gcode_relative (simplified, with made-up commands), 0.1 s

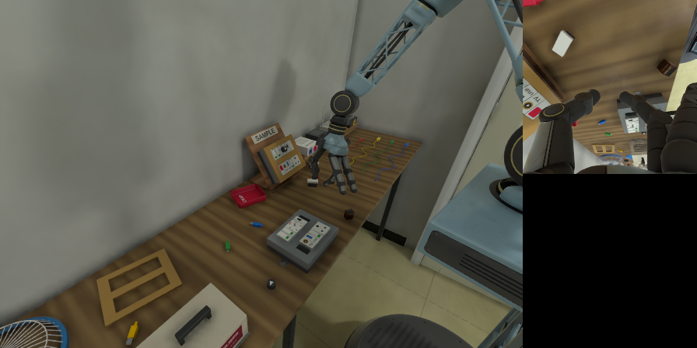R 580 25 917, 1 26 -97, -100 9 1, 33, tips 0 -29 176, 30 124 158, 0 27 178, -30 125 157. Camera 87 687 1431, 67 -52 -53, -62 -79 -2

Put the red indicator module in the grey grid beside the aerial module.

G91 G1 X16.8 Y-16.8 Z-0.3 A2.1 B-0.3 C-1.9 S32.7
